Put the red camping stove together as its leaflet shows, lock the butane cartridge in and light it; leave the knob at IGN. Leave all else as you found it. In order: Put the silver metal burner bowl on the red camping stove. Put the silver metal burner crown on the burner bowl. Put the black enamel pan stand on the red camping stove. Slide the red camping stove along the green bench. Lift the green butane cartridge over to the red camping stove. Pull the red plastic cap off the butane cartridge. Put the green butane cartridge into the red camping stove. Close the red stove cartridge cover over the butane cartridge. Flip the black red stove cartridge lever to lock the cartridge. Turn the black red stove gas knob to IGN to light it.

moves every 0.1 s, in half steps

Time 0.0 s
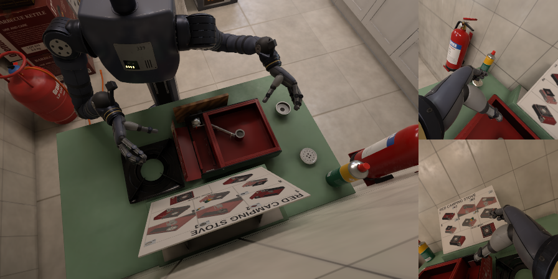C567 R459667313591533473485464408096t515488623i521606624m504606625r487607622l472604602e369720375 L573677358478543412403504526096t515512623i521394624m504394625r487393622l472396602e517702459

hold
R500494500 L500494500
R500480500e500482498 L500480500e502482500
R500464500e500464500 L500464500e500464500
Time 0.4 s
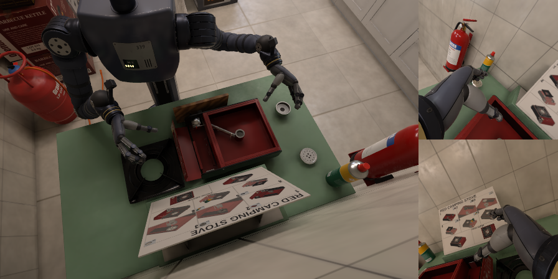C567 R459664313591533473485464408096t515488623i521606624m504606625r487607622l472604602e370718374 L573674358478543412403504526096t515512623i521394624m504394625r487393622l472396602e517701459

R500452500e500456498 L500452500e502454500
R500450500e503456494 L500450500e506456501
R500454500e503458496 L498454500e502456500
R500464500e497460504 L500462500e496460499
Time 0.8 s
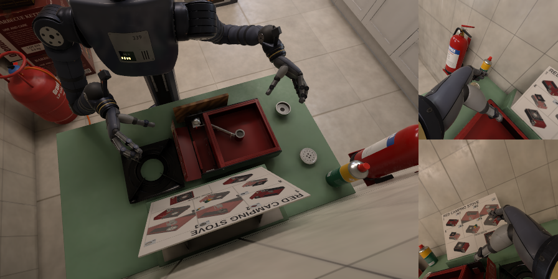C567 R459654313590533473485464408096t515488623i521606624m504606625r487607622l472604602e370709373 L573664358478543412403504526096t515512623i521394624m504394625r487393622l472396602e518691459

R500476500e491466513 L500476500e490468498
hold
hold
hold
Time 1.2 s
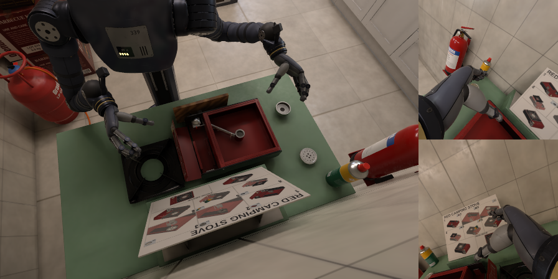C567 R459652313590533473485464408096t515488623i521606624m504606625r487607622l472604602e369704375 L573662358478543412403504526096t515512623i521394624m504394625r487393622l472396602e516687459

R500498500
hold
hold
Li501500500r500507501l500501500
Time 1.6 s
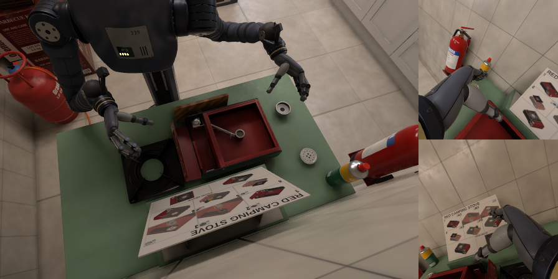C567 R459652313591533473485464408096t515488623i521606624m504606625r487607622l472604602e369704375 L573662358478543412403504526096t515512623i521394624m504394625r487393622l472396602e517687459

Li502500500m501500500r500533498l502518507
Lm502500500r502561474l505549500
Li502500500r502554453l507562474
Lr504529453l505542454
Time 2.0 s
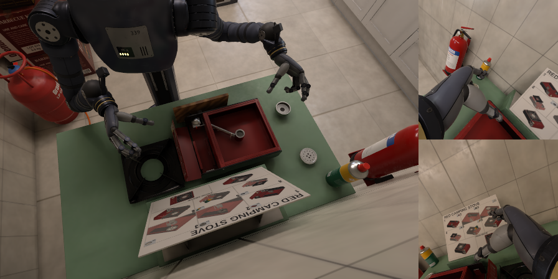C567 R459652313590533473485464408096t515488623i521606624m504606625r487607622l472604602e369704375 L573662358478543412403504526096t515512623i524395624m506394625r490458586l477457590e517687459

Lr502506474l503513462
Lr500501491l501500483
Lr500500495l501500494
Lr500500496l500500496
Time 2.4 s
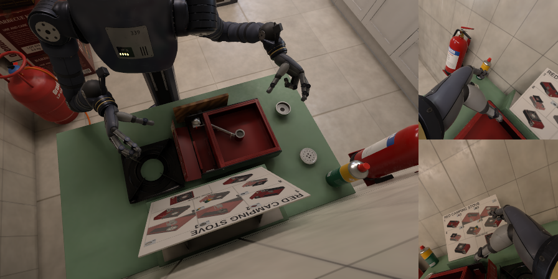C567 R459652313590533473485464408096t515488623i521606624m504606625r487607622l472604602e369704375 L573662358478543412403504526096t515512623i524395624m506394625r490460568l479461561e517687459

Ri501500500r500494501l500499500 Ll500500498
Ri502500500m501500500r500467498l502482507 Ll500500499
Rm502500500r502439474l505451500
Ri502500500m502500500r502446453l507438474
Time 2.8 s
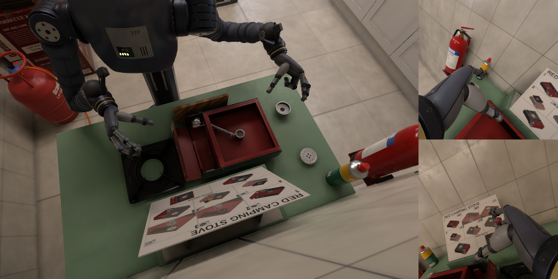C567 R459652313590533473485464408096t515488623i523605624m505606625r486568617l473581609e369704375 L573662358478543412403504526096t515512623i524395624m506394625r490460566l479461560e517687459

Rr504471452l505458454
Rr502493474l503487462
Rr500499492l501500483
Rr500501495l501500494
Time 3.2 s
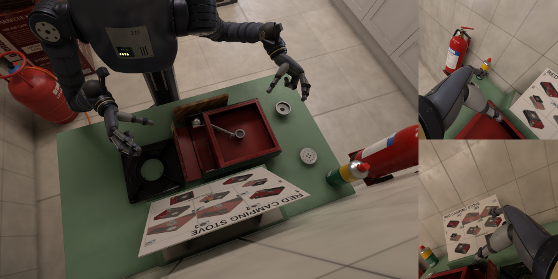C567 R459652313590533473485464408096t515488623i524605624m506606625r490539570l478539563e369704375 L573662358478543412403504526096t515512623i524395624m506394625r490460566l479461560e517687459

Rl500500496 B498500503
Rr500500498l500500498 B493500515
Rr500500499l500500499 B484500532
L500498508 B476499549
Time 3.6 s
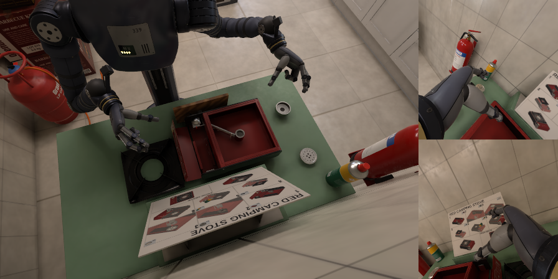C567 R465652318592533479491464407096t515488623i524605624m506606625r490540567l479539560e371704375 L576662370484543411402504520096t515512623i524395624m506394625r490460566l479461560e514687465

R502496509 L502498513 B470498560
B467498566
B467498564
B470498560
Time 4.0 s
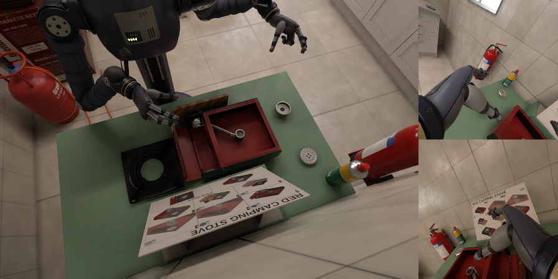C567 R482652340594533497509464407096t515488623i524605624m506606625r490540566l479539560e378704376 L581662413501542409400504500096t515512623i524395624m506394625r490460566l479461560e502687492

B475499550
B482499535
B490500519
R499502494 L500500492
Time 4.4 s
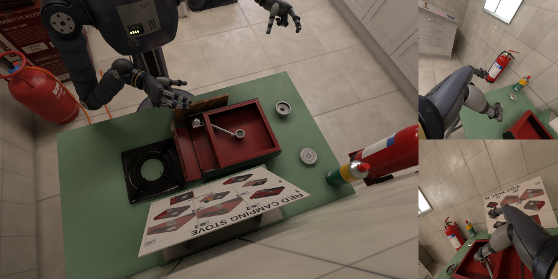C567 R488652351594533505518464409096t515488623i524605624m506606625r490540566l479539560e383704377 L580662433510542410400504491096t515512623i524395624m506394625r490460566l479461560e492687507

L500500490
R499502496
hold
hold
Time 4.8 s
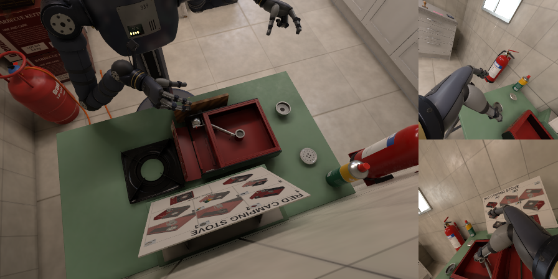C567 R488652350594533505518464408096t515488623i524605624m506606625r490540566l479539560e382704377 L580662431510543410400504491096t515512623i524395624m506394625r490460566l479461560e492687506

hold
hold
hold
hold
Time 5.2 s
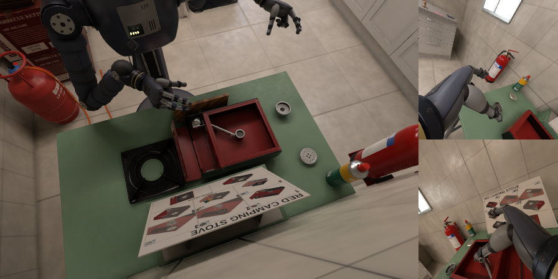C567 R488652350594533505518464408096t515488623i524605624m506606625r490540566l479539560e382704377 L580662431510543410400504491096t515512623i524395624m506394625r490460566l479461560e492687506

L500500500t500499500i500501500m500501500
L502506492500502498500t500495501i500506501m500505500
L503516482501504494500
L508530469502506488500t500495501m500505500
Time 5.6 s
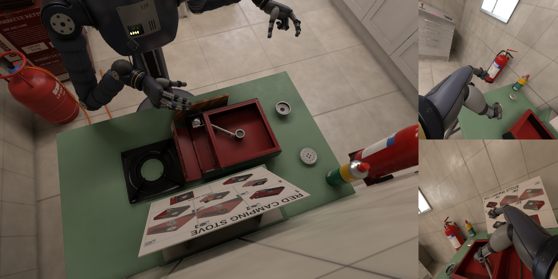C567 R488652350594533505518464408096t515488623i524605624m506606625r490540566l479539560e382704377 L580664428509543410400507493093t515508624i524400625m506398625r490460566l479461560e492688505

L510542457505508485500t500493501i500503500m500502500r500499499
L513554443507508483500t500499500i500501500m500502500r500499500
L514562436511508484500i500499500
L516566430517508485500e526522468
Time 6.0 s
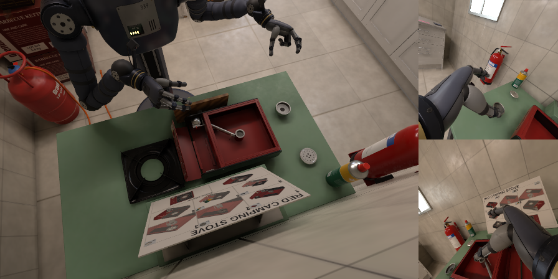C567 R488652350594533505518464408096t515488623i524605624m506606625r490540566l479539560e382704377 L584677416509548413402519501090t515505624i524401625m506401625r490459566l479461560e494693498

L516564428522504490500e535522466
L516562430527500497500e538530448
L515560432528498501500
L515556434532496504500
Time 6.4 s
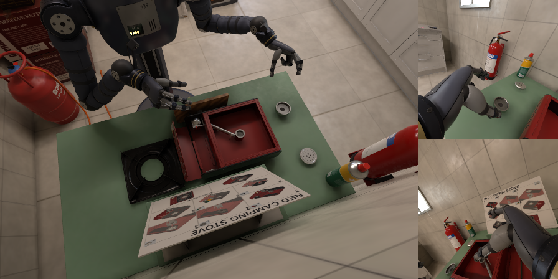C567 R488652350594533505518464408096t515488623i524605624m506606625r490540566l479539560e382704377 L587691401509564424402521506090t515506624i524400625m506401625r490459566l479461560e502699488

L516552438533496506500
L515546442533494510500
L512544445532494512500
L512540449532494512500
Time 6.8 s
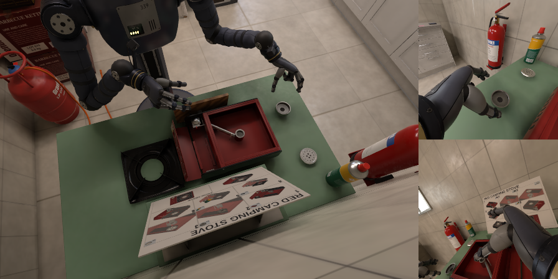C567 R488652350594533505518464408096t515488623i524605624m506606625r490540566l479539560e382704377 L590702389506581442401511506090t515506624i524400625m506401625r490459566l479461560e513703473

L511540455530494514500
L509534463526496513500
L505528472522496510500
L503520482517498507500
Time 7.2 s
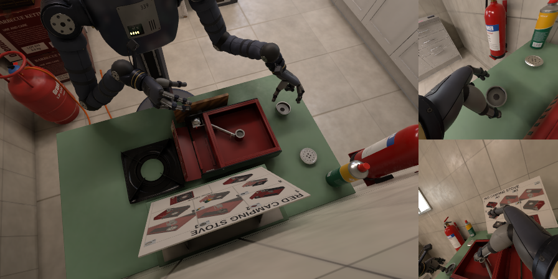C567 R488652350594533505518464408096t515488623i524605624m506606625r490540566l479539560e382704377 L592709382500591458400502503090t515506624i524400625m506401625r490459566l479461560e522703461

L502514490509498504500
hold
hold
hold
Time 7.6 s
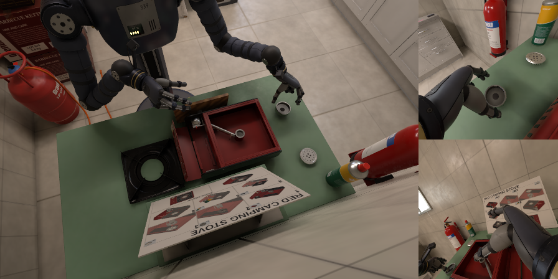C567 R488652350594533505518464408096t515488623i524605624m506606625r490540566l479539560e382704377 L592711381499592460400500503090t515506624i524400625m506401625r490459566l479461560e523703459

L500508498t500495500i500505500m500505500
L499516496
L499526496502500502500t500497500i500501500m500501500
L499532494t500492501i500503500m500504500r500500499l500500499
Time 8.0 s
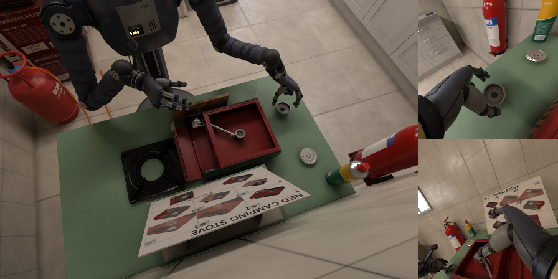C567 R488652350594533505518464408096t515488623i524605624m506606625r490540566l479539560e382704377 L592715381498592461400499503082t515501624i524404625m506404625r490459566l479461560e522703459

L500534492t500499500i500501500m500501500r499500500l501500500
L499532494t500501500l501500500
L499524496l500500501
L498512498
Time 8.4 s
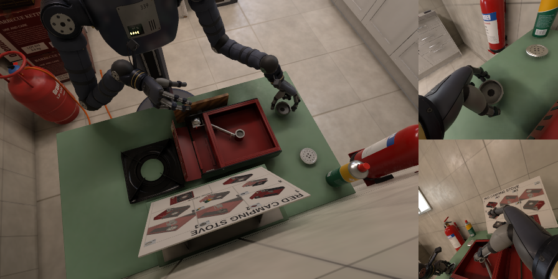C567 R488652350594533505518464408096t515488623i524605624m506606625r490540566l479539560e382704377 L592721379498592461400499503079t515500625i524406625m506406625r490459566l479461560e520704459

L500506500
L500502500
Ll500500499
Lt500497500i500504500m501504500
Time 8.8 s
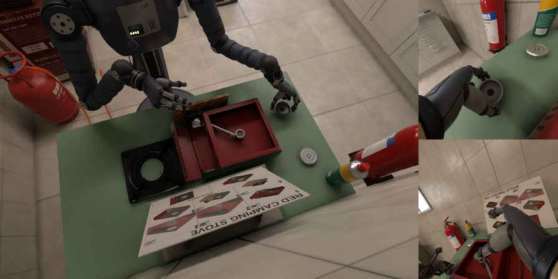C567 R488652350594533505518464408096t515488623i524605624m506606625r490540566l479539560e382704377 L592721379498592461400499503080t515501625i524406625m506406625r490459566l478461560e520704459

Lt500489500i500512500m501512500
Lt500489500m500512500l501500500
Lt500489500i500510500m500506500
Lt500499500i499500500m500501500
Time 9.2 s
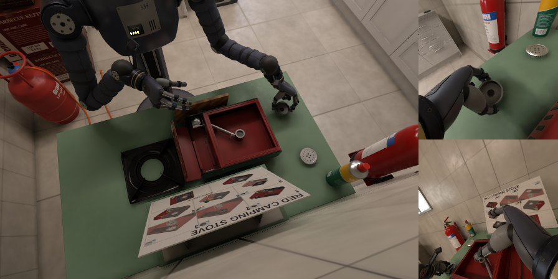C567 R488652350594533505518464408096t515488623i524605624m506606625r490540566l479539560e382704377 L592721379498592461400499503063t515493625i524416626m506415625r490459566l479461560e520704459

Lt500492500i499503500m500504499r500500498l500500499
Lt501485500i499506500m500507499r500500497l500500497
Lt501482499i500508500m500508499l501500497
Lt501482499i500509500m500509499r500500497
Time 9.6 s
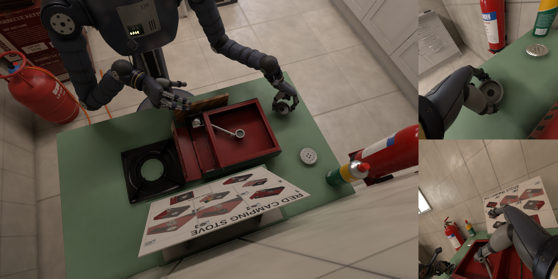C567 R488652350594533505518464408096t515488623i524605624m506606625r490540566l479539560e382704377 L592721379498592461400499503062t515492625i524416626m506415625r490460563l479461557e520704459

Li499509499r500500497l501499498
Ll501500498
Lr500500497l500500498
Ll500500498
